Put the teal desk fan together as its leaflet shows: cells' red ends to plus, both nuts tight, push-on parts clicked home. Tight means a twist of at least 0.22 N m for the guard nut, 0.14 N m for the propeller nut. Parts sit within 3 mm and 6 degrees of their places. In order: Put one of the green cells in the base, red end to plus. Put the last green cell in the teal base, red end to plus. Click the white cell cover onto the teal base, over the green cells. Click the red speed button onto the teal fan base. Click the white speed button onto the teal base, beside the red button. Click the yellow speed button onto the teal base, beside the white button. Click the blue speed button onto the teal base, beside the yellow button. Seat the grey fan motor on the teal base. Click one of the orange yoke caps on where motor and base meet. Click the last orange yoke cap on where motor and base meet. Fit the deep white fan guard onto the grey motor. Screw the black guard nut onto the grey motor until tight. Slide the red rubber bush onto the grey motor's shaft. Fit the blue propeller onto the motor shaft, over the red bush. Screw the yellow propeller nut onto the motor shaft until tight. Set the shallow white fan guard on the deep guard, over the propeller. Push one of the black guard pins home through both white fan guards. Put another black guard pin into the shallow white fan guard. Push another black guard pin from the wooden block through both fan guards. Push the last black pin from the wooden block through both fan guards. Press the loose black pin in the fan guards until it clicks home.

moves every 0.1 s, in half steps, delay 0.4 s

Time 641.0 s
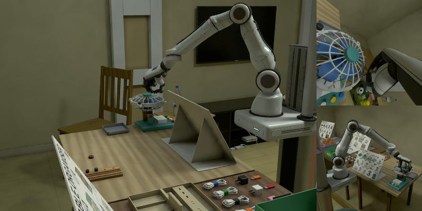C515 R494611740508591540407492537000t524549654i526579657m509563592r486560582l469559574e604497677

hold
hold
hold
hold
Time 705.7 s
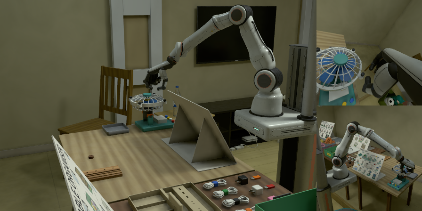C515 R495609744490599489406494534013t525542655i524591657m509562605r486557594l470555585e607499689

hold
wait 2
R497504488
R492510477
R492520475500500498500
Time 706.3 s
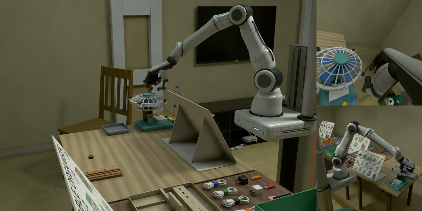C515 R495609744490599489406494534013t525542655i524591657m509562605r486557594l470555585e608498689

R493526479
R497524488
R500516496
hold
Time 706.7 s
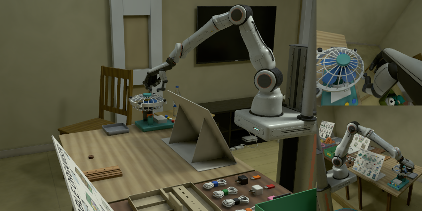C515 R494611740491599489406495534013t525542655i524591657m509562605r486557594l470555585e606499688

hold
R502498498
Rt500502500i501497500
Rt500504500i501495500
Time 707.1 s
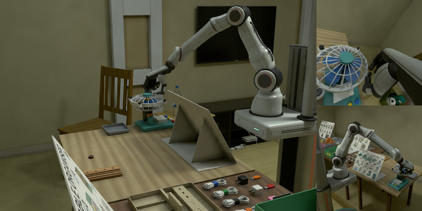C515 R493616739491599489406495534013t525542655i524591657m509562605r486557594l470555585e605500689

Rt500504500
Rt500504500i500495500
Ri500495500
Rt499502500i500495500
Rt500503500i501495500
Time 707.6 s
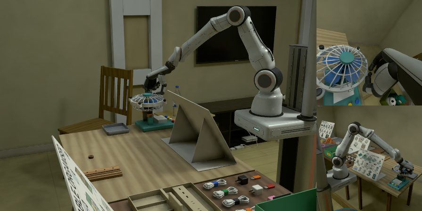C515 R493616739491599489406495534009t525545655i525588657m509562605r486557594l470555585e605500689

Rt500504500i501495500
Rt500499500i500498500
Rt500502498i500498498m500500499r500500499l500500499
Rt501505497i501495497m500500496r500500496l501501496
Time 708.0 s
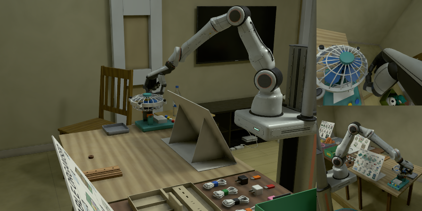C515 R493616739491599489406495534003t524548655i525582657m509562605r486557594l470555585e605500689

Rt501508496i501493496m500499495
Rm500500495r500500496l501501496
Rt501509497i501492497m500500495r500500496l501501496
Rm500500496r500501496
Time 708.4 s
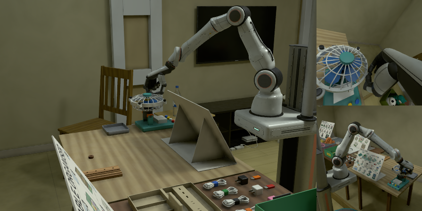C515 R493616739491599489406495534001t524549654i526580656m509562604r486557592l470555583e605500689

Ri502492496m500500496r500501496l500501497
Rm500500496r500501496l500501497
Rm500500496r500501496l500501497
Rm500500496r500501496l500501497
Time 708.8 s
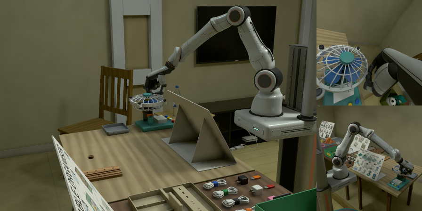C515 R493616739491599489406495534000t525550654i526579657m509562597r486557587l470557578e605500689

Rt501511495i501489494m500501497r500501497
Rt502517492i502483491m500502498r499502498
R500500496t503521489i504480488
R500502496t503522489i504480488m500501499l500500499
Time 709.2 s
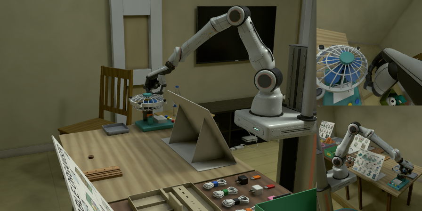C515 R493616739491599489406495534000t525550654i527579656m509562593r486558583l469558575e605500689

R502504496r500501499
R502506498t503521490i504480488
R502508498r500501499
R502508498
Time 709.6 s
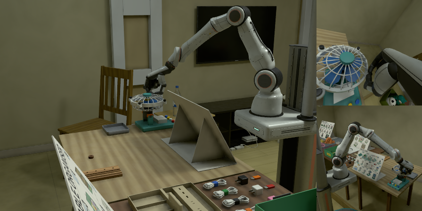C515 R493616738491599489406495534000t524551654i526578656m509564590r485560580l469559573e605500689

R502508498
R502508498
hold
hold
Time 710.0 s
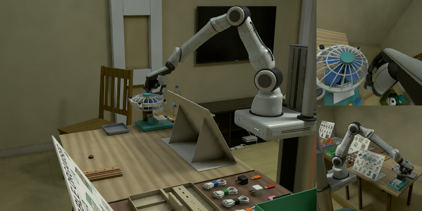C515 R493616738491599489406495534000t524552653i527579656m509564590r486561580l469559572e604500689

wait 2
R502504498
R502500498
R504498498
Rt503515494i502484491
R504498498t501505498i500494497
Rt500500499i501500500
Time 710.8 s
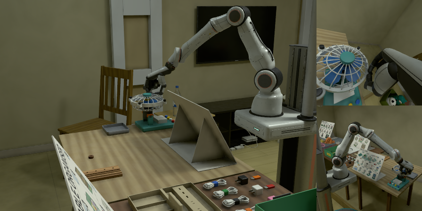C515 R493616738491599489406495534000t524552653i527579656m509564590r486561579l469559572e604500689

Rt500499499i501501500
Rt501499499i501501500
R502500498t500498500i500502500
Rt500494501i499507500m500499502r500499502l500499502
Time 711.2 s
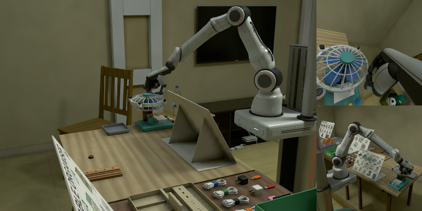C515 R493616738491599489406495534000t523551654i526579656m509564590r486561579l469559572e605500689

Rt500490501i498512500m500499508l501497504
Rt501493501i498512500m500497510r500497508l501498507
Rt501498501i498507500m499499510r500498506l501499504
Ri499500500m499500507l501500503
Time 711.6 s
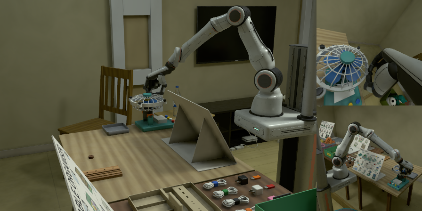C515 R493616738491599489406495534003t523549653i527582656m509564590r486561580l469559572e605500689

R502494498i500497500m500501505r500500503l501500502
R502490500m500500503l501500502
R504490500r500500503l500500502
R504492500r500500503l500500502
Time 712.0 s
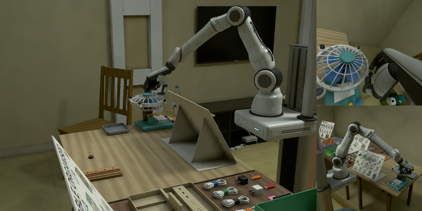C515 R493616738491599489406495534015t524541655i524594656m509561601r486558587l469556579e605500689

R502494498r500500503l500500502
Rr500500503l501500502
Rr500499502l501500502
hold
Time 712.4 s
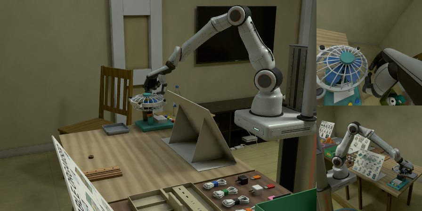C515 R494615738491599489406495534013t524542655i525592656m509561605r486558590l469556581e605499688

Rl500499501
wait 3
Rt500502500i500497500
R502496498t500505500i500495500
hold
Ri501495500
Rt500502500i501495500
Rt500502500i501495500
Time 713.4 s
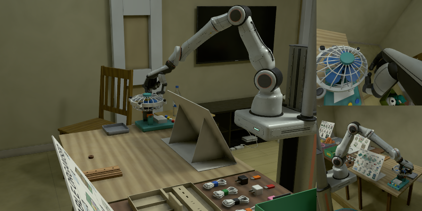C515 R494615738491599489406495534012t524543655i525590657m509561605r486557594l469555585e606499688

Rt500503500i500495500
Rt500504500i500495500
Ri500495500
Rt500500499i500500499
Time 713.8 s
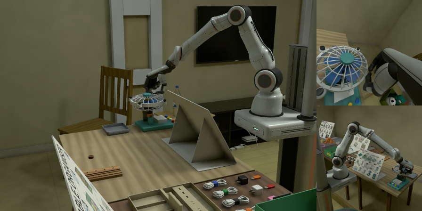C515 R494614738491599489406495534004t524548655i526585657m509561605r486557594l469555585e606499688

Rt501502498i501497498r500500499
Rt501505497i501494497m500500496r500500496l501501497
Rt501507497i501492496l501501496
Rm500500495r500500496l502501496
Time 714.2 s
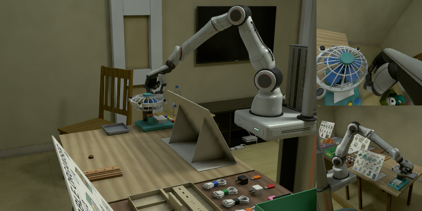C515 R494614738491599489406495534000t524550656i526581658m509561605r486557594l469555585e606499688

Rt500504498i501495497m500500495r500500496l501501496
Rt500503498i501496498r500500496
Rm500500496r500501496l500501497
Rm500500496r500501496l500501497
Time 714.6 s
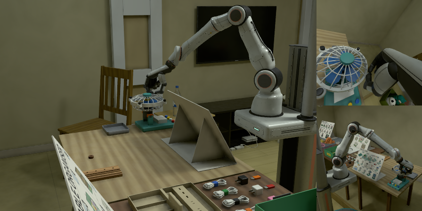C515 R494614738491599489406495534000t525550654i526580657m509562602r486557590l470556582e606499688

Rt500503499m500500496r500501496l500501497
Rt500504499i500495498m500501497r499501497l500501497
R502500500t500507497i501492496m500502498r499502498
R502502500t501509496i502491495m500502498
